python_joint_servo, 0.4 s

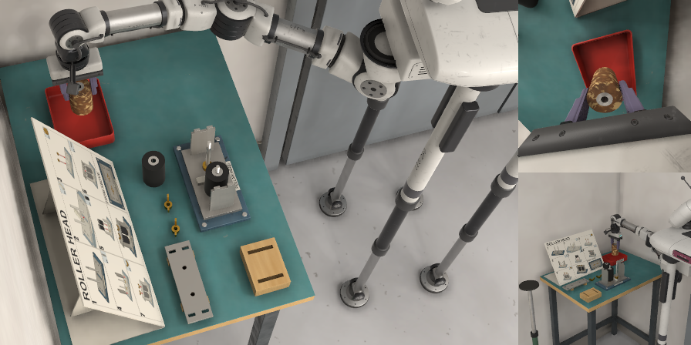R joints 28 102 -87 43 -85 101 -83, 916 -73 121, 0 0 -100, 99 15 -1, 52. Torso joints 570. Camera 848 1025 1701, -17 -46 -87, -98 18 9
arm.servo_j([0.491, 1.773, -1.512, 0.752, -1.476, 1.763, -1.442])
arm.gripper.move(0.052)
torso.move(0.570)

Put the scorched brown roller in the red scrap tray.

arm.servo_j([0.512, 1.739, -1.522, 0.799, -1.485, 1.727, -1.421])
arm.gripper.move(0.042)
